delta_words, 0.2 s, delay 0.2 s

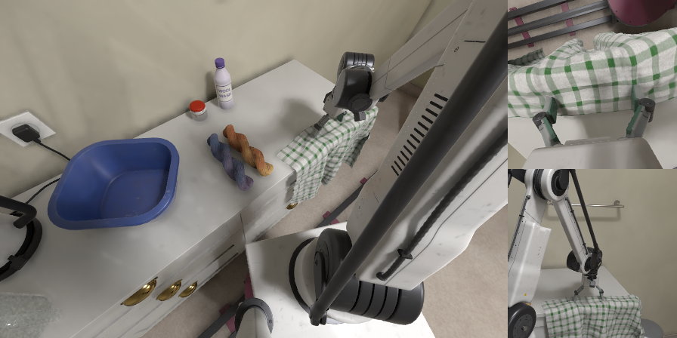R 279 565 520, 0 100 0, -82 0 -58, 126. Camera 1386, 0 86 52, 100 0 0

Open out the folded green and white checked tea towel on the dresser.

R left 43 down 2 away 78 ccw 1
